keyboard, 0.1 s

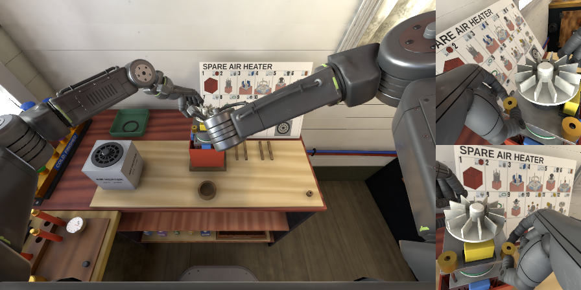R -3 425 378, -38 88 27, 60 1 80, 4, tips 10 28 89, 16 52 93, 6 37 55, -8 34 50, -18 33 45. L -70 426 446, 35 88 -32, -67 0 -74, 4, tips 19 -27 92, 15 -51 91, 5 -36 55, -8 -34 50, -18 -33 45. Base. Head 0 53. Camera 1431, 0 80 60, 100 0 0

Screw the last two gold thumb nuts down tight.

R> e3 x4 middle 0 1 -1 ring 0 0 -1 L> e3 x4 index 0 0 1 little 0 -1 -1
